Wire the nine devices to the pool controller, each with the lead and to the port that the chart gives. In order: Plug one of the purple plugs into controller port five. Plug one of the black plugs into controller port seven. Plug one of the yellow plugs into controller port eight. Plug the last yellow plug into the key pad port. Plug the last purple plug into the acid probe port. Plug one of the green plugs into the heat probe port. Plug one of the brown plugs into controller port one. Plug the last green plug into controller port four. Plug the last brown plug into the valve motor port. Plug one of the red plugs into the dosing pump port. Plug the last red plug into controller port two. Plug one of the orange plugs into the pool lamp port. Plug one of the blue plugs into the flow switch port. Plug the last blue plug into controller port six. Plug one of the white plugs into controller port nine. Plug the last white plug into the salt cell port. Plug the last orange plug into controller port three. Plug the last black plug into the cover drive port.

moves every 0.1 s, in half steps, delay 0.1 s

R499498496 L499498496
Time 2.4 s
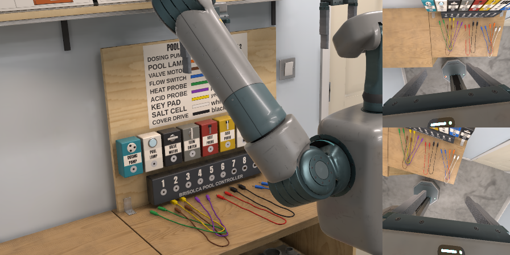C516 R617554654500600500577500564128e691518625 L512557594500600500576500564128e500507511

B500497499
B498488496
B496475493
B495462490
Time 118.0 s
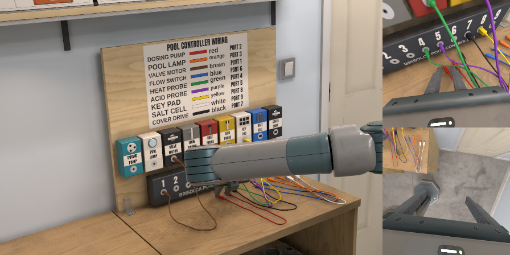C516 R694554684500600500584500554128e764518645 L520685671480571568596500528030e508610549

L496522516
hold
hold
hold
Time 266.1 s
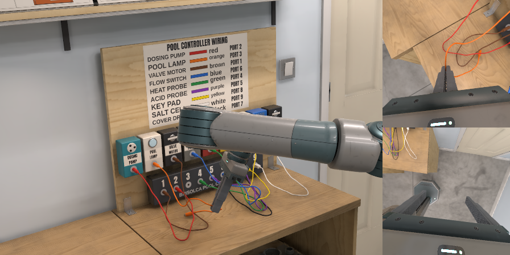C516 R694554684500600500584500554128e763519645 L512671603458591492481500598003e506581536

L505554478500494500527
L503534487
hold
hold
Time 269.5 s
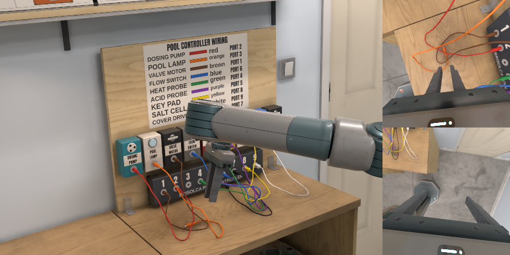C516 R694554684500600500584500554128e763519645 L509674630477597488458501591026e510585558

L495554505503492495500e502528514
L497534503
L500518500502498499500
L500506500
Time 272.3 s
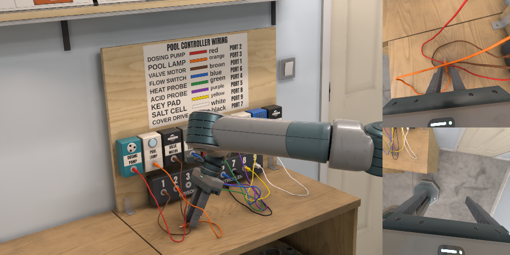C516 R694554684500600500584500554128e763519645 L491689621460589479454500589026e510591560

hold
hold
hold
hold
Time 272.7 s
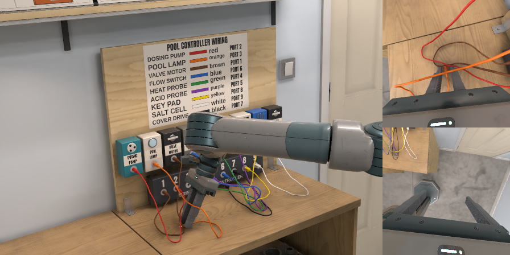C516 R694554684500600500584500554128e763519645 L488689621460589479454500589026e509591558

L501498498500500500474
hold
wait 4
L514498505
L528498513500504500500
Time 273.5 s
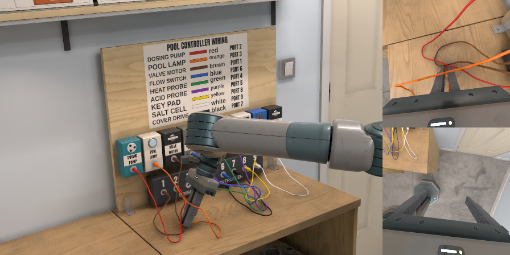C516 R694554684500600500584500554128e763519645 L488689621460589479454500589010e509591558

L549496522500506500500
L564494531500510500500e514492538
L573492535500510500500
L576490536500514500500
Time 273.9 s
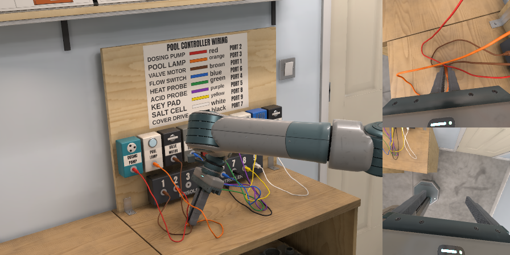C516 R694554684500600500584500554128e763519645 L494689624459589480456500590010e510591561

L564490533500524500500
L549488529499534498500
L531488523499544498500
L518486520501548498500
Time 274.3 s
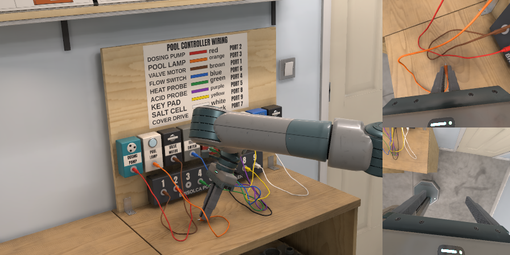C516 R694554684500600500584500554128e763519645 L505687630457589486469500595010e512589566

L510486516502550499500e492486477
L508486514502550499500e492484475
L506486515500550500500e491484473
L508486514500550500500e494484477
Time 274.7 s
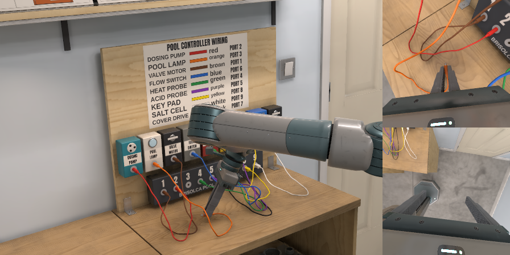C516 R694554684500600500584500554128e763519645 L507686632455589497493500600010e511587563

L508486514500550500500e493486475
L508486514500550500500
L508484516500550500500
L508486516500552500500
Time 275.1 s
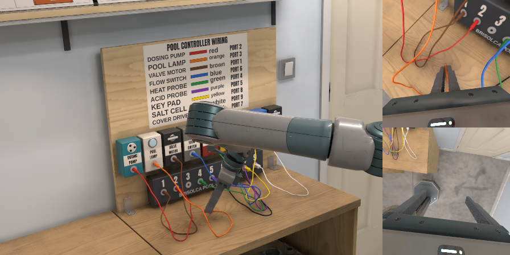C516 R694554684500600500584500554128e763519645 L508684635456589509520500598010e510585558

L504484522502552499500
L497482530502550499500
L489482538502550499500
L482480544500550500500
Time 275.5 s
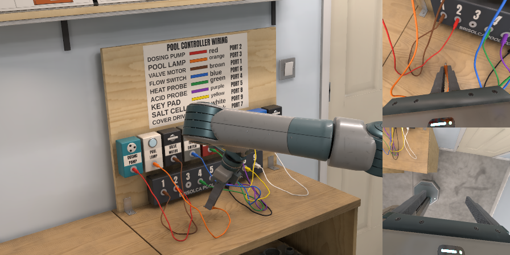C516 R694554684500600500584500554128e763519645 L509682639460589521547500588010e508584553

L482480548500550500500
L480478551500550500500e497506488
L477478556499550498500e498512499
L474480560499548498500e501512510
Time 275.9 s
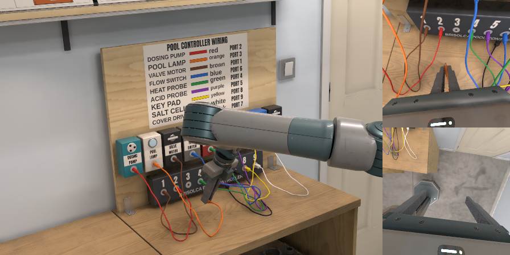C516 R694554684500600500584500554128e763519645 L506679646468589531569500572010e508583550

L469484570500536500500e507508535
L467490581502522499500e514508554
L466494583502510501500e520508567
L467498581
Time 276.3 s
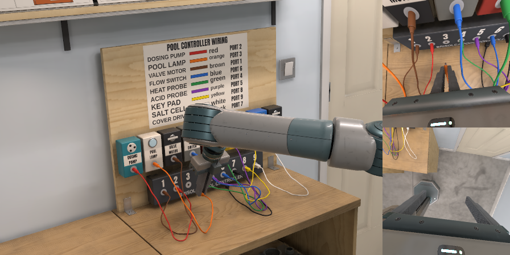C516 R694554684500600500584500554128e763519645 L500676659476590537583499555010e509585556

L471500565
L477500545
L486498524
hold
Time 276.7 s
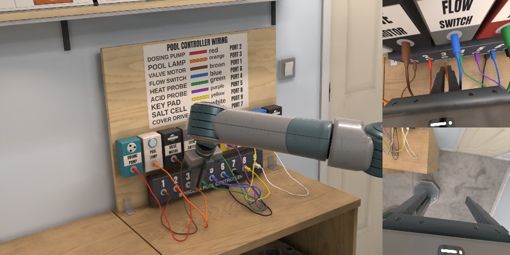C516 R694554684500600500584500554128e763519645 L496677668476590537584500554010e511586563

L499498502
hold
hold
hold
Re502490506 L497500503e504498515
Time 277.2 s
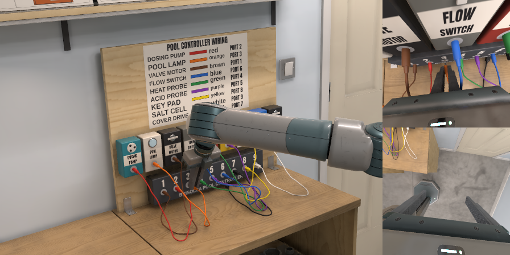C516 R694554684500600500584500554128e763519645 L495677670476590538584500554010e512587564

L492500510498502501500
L488500516
L489500520
L487498520
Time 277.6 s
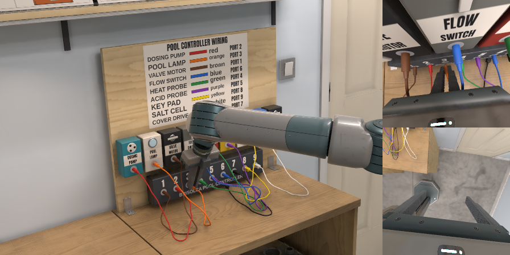C516 R694554684500600500584500554128e764518646 L493677672476590537584500554011e513586567

L487496520
L488496518
hold
hold
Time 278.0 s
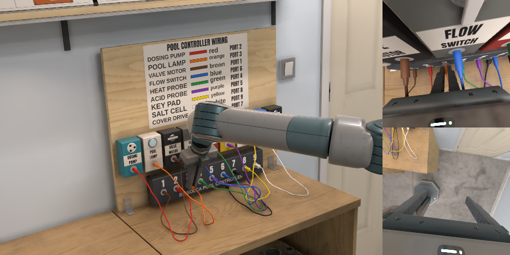C516 R695554684500600500584500554128e763518646 L493677673478591535584500554010e514587569

hold
hold
hold
L487494520
L485494522
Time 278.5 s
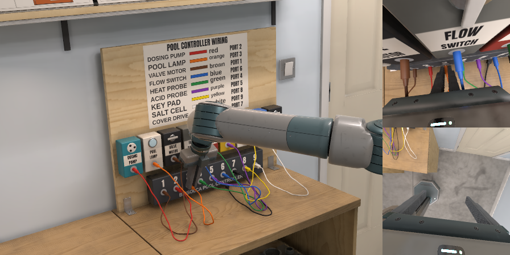C516 R694554684500600500584500554128e763518646 L493677673478591534584500554010e514587570

L484494525
L487494520
L493492512
L497492505
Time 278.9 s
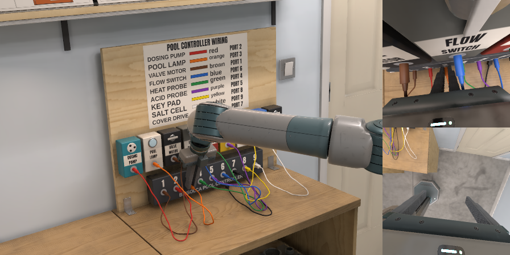C516 R694554684500600500584500554128e763518646 L492678674477591534584500554010e514588571

L497492503
hold
hold
L497492505504500501500
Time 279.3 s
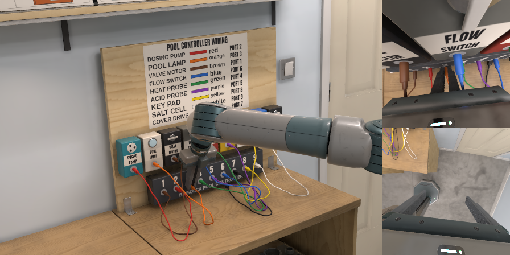C516 R694554684500600500584500553128e763518646 L492678674477591536584500554010e513588570

hold
hold
L499494502502500499510
L500498500500500500500
L504498493
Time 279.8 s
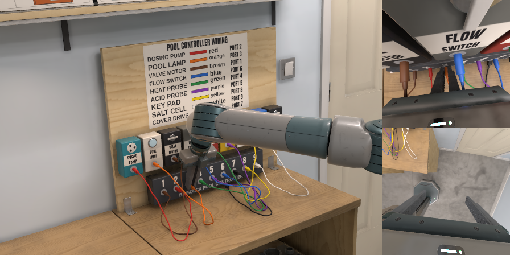C516 R694554684500600500584500554128e764518646 L493678674478591536584500554020e513588570

L506500484
L508500483
hold
hold
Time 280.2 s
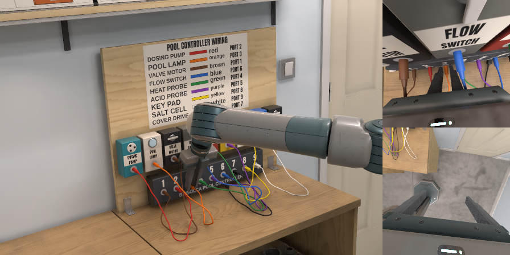C516 R694554684500600500584500554128e764518646 L493678672477591536584500554020e513588568

hold
hold
L499498498500500500480
hold
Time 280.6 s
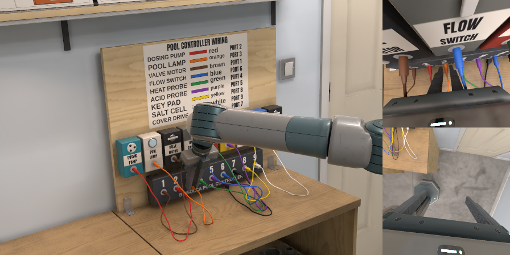C516 R694554684500600500584500554128e764518646 L493678672477591536584500554011e513587568

hold
hold
L499498502
L494498510
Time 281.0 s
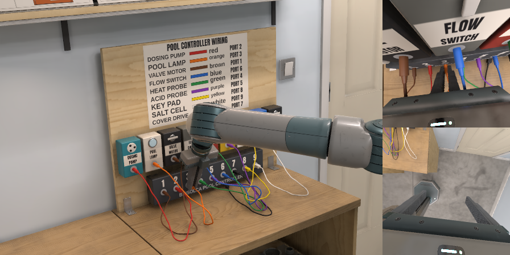C516 R694554684500600500584500554128e764518646 L493678672477591536584500554010e513588568

L489498515
L485498522
L483498523
hold
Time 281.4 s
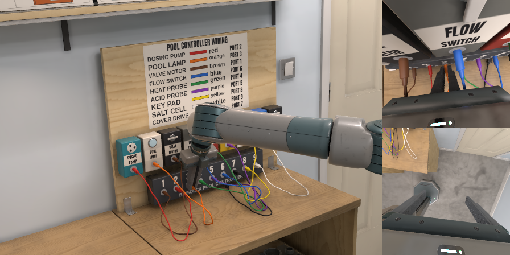C516 R695554683500600500584500554128e763518646 L493678672479592534584500554011e514589570

L488496516
L497496503e501490502
L498496501e498492494
L500496500
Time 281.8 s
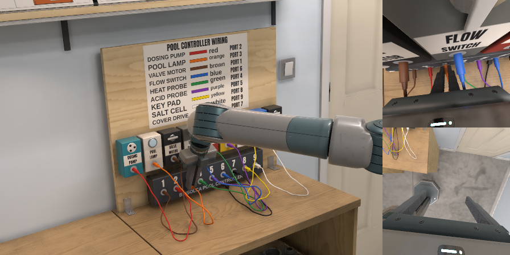C516 R694554684500600500584500554128e763518646 L493678673478591534584500554010e514589570

hold
hold
hold
L499496502502500501510
hold
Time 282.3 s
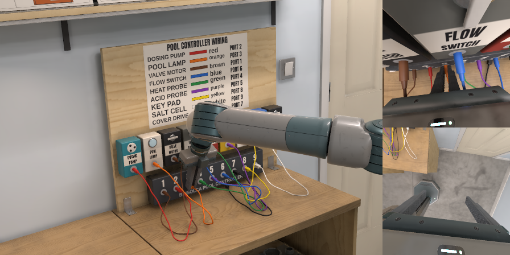C516 R694554684500600500584500554128e763518646 L493678673478591535584500554010e513587570

hold
L500496500
hold
hold
L502498499500500500500
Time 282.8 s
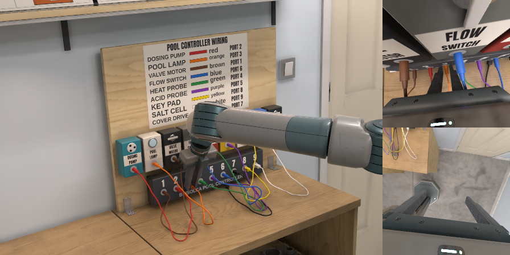C516 R694554684500600500584500554128e764518646 L492678673477591535584500554020e513587569

hold
L501494498
L506480490
L510460483
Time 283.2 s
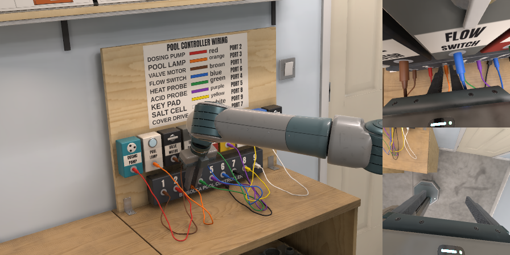C516 R694554684500600500584500554128e764518646 L492678673477591535584500554020e513587569

L518432473
L522408463e490448463
L526394458e492436453
L528390456500500500507
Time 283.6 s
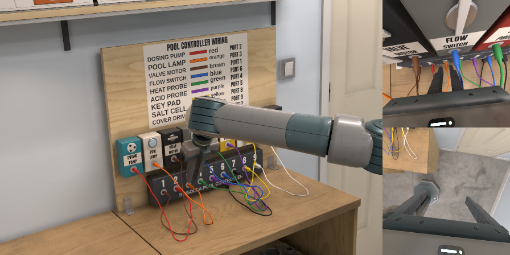C516 R694554684500600500584500554128e764518646 L495668670477591536584500554020e512582565

L530390455
L536392462
L552402485
L575420511500500500500e517454518
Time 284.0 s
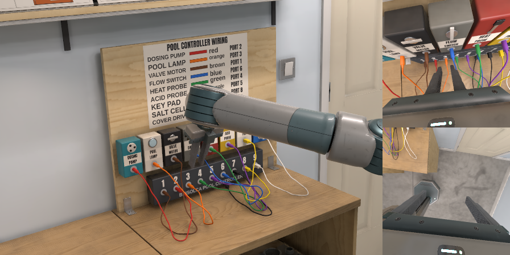C516 R694554684500600500584500554128e764518646 L500651663477590536584500554027e511573556

L596446543e529460555
L608466565501500502500e540466581
L614480580e545476596
L617486583502500501500e551482600
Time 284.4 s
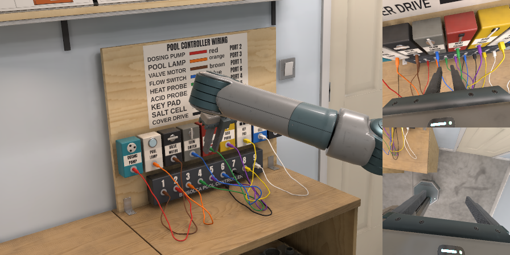C516 R694554684500600500584500554128e764518646 L514642670476590536584500554027e514566561

L617486583e555484601
L616488581e559488600
L616486581502500501500e565490601
L617488583e571492599
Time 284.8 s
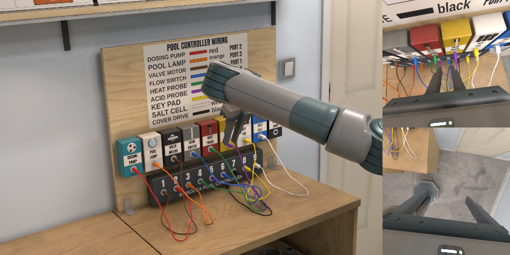C516 R694554684500600500584500554128e764518646 L534640685476590537584501554027e525562581

L617486583504500501500e575496598
L617486583e580498595
L615486584e584502592
L612488582504502501500e590504592
